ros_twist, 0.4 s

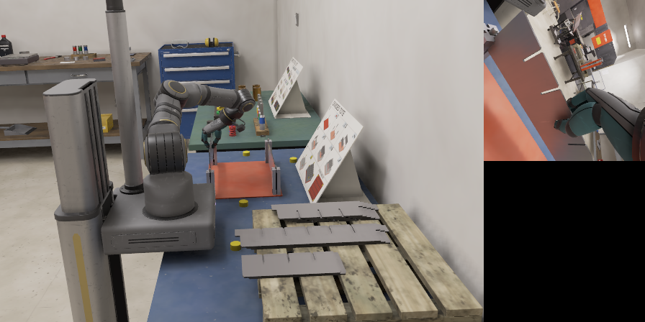R 161 501 915, -10 33 -94, -100 -4 9, 0, tips 12 34 104, 20 45 105, 5 44 105. Base. Camera 220 -1253 1444, 3 95 -32, 100 -4 -3

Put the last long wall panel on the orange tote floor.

twist: {linear: {x: 0.001, y: -0.002, z: -0.088}, angular: {x: 0.00, y: 0.00, z: 0.00}}
gripper: {position: 0.000}
thumb: {thumb_x: 0.000, thumb_y: 0.000, thumb_z: 0.000}
index: {index_x: 0.000, index_y: 0.000, index_z: 0.000}
middle: {middle_x: 0.000, middle_y: 0.000, middle_z: 0.000}
cmd_vel: {linear: {x: 0.000, y: 0.000}, angular: {z: 0.000}}
